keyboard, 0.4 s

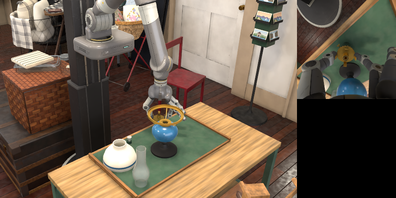R 68 846 1362, 0 100 0, 100 0 -5, 50, tips 0 -40 176, 30 120 161, 0 33 178, -30 120 161. Camera 950, 1 48 87, 100 -2 0

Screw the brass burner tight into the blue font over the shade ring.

> r21 s1 x15 thumb 0 4 -1 index 0 -10 7 middle 0 -2 -1 ring 0 -10 7
